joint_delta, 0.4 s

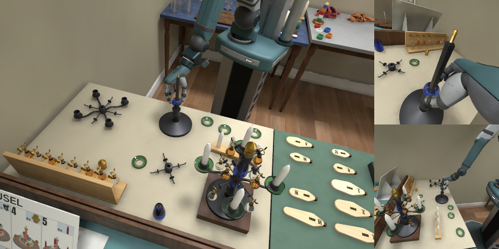R joints 5 24 136 -24 37, 539 -11 145, 23 34 -91, 83 -56 0, 21, tips 16 22 124, 15 70 125, 6 45 63. Torso joints 651. Base. Camera 1111 433 785, -57 -37 -73, -62 78 8

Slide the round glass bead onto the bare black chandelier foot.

R501540498461500485t499510498i501490498m500500500 B500500500
